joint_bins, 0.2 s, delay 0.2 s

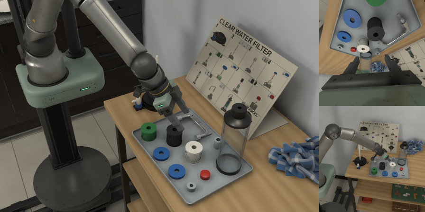R joints -16 30 11 103 26 17 -46, 587 308 136, 37 41 -83, -74 67 0, 76. Torso joints 536. Base. Camera 1289 -148 906, -67 35 -65, 47 88 0

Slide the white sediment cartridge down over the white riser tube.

133 137 133 124 128 123 123 177 128 128 128 128
